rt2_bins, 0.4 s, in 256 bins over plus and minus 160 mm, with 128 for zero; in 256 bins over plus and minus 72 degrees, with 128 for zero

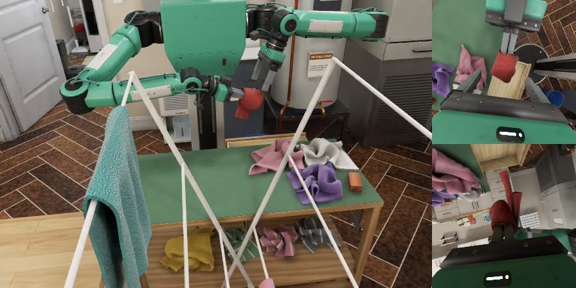R 382 121 1029, -12 91 -39, -99 -10 8, 3. L 376 171 1076, 5 -37 -93, -99 -12 0, 100. Base. Camera 1498 -81 1531, -85 7 -53, 10 99 -4

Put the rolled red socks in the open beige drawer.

0 129 128 128 128 128 128 255 128 128 128 128 128 128 24 128 128 128
